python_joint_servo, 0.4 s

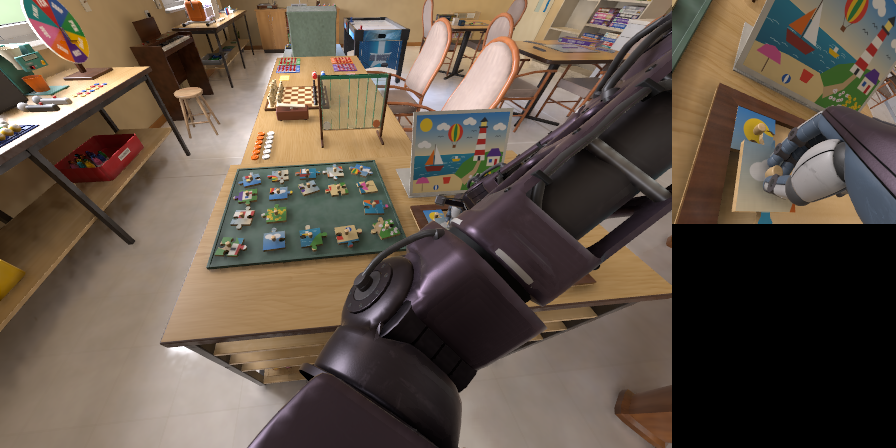R joints 35 140 -110 120 8 -21 141, 24 -582 62, 0 0 -100, 15 -99 0, 5, tips 13 29 105, 20 47 106, 6 46 105, -8 34 51, -18 34 47. Torso joints 590. Base. Head -60 48. Camera 88 -72 510, 34 -58 -74, -87 -50 0
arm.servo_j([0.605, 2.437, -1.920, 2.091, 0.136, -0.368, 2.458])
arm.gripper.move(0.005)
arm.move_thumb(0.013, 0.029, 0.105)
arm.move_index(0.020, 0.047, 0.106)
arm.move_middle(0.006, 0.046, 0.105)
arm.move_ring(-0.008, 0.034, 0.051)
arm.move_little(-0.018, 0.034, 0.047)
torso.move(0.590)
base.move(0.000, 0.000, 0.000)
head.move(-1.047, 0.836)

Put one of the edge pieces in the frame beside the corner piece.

arm.servo_j([0.633, 2.425, -1.938, 2.079, 0.122, -0.365, 2.454])
arm.gripper.move(0.000)
arm.move_thumb(0.013, 0.034, 0.103)
arm.move_index(0.019, 0.045, 0.105)
arm.move_middle(0.005, 0.044, 0.104)
arm.move_ring(-0.008, 0.035, 0.051)
